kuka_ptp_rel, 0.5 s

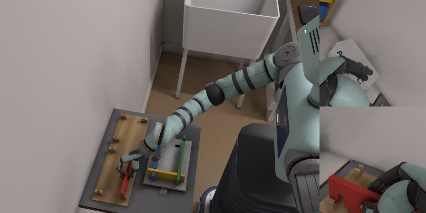R joints 57 6 -51 70 37 -58 92, 551 153 55, -2 57 -82, 100 4 0, 5, tips 14 33 102, 18 51 104, 3 50 102. L joints -21 49 36 136 82 -55 120, 399 383 264, 65 -74 -15, -63 -64 44, 81, tips 13 10 103, 18 -89 104, 3 -89 105. Torso joints 241. Base. Camera 375 611 1032, 11 -63 -77, -98 -21 4

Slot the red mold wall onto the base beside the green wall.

R: PTP_REL {A1 0.72, A2 0.29, A3 1.10, A4 2.08, A5 1.51, A6 -3.09, A7 0.67}
R: GRIP(0.0)
R: SET_middle({middle_x 0.7, middle_y -1.2, middle_z -1.2})
